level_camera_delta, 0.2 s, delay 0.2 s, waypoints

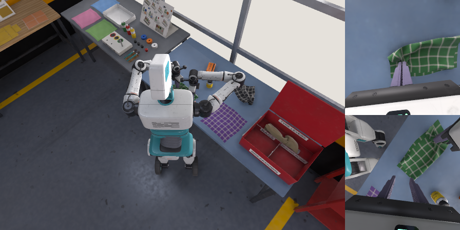R 56 1386 938, 0 100 0, 28 0 96, 50. L -75 1467 1103, 0 100 0, 61 0 -79, 3. Base. Camera 1489, -7 87 48, 100 8 0

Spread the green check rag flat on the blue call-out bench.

R499500499500501500500 L498502500500502500540 B500500500
